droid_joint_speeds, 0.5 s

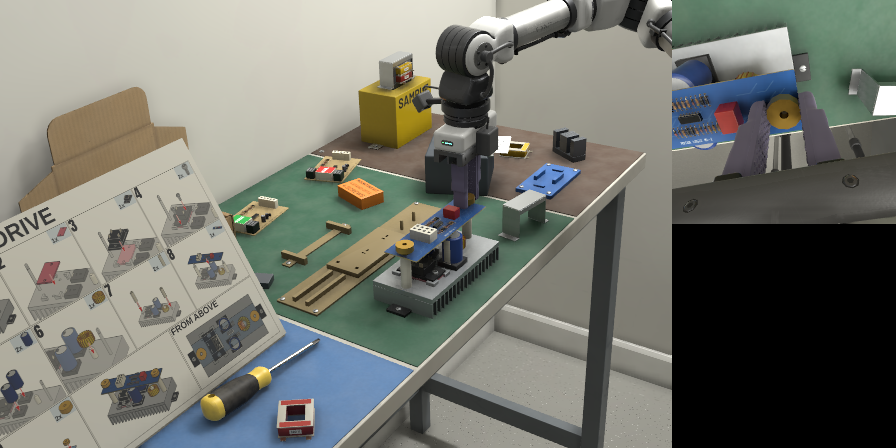R joints 22 108 -82 121 -70 87 73, 544 265 103, 0 0 -100, 44 -90 0, 25. Torso joints 616. Base. Camera -439 995 697, 79 -41 -46, -49 -87 -7

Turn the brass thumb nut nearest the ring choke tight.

[0.00, -0.01, 0.00, 0.00, 0.00, 0.00, 2.09, 0.88, 0.001, 0.000, 0.000, 0.000]
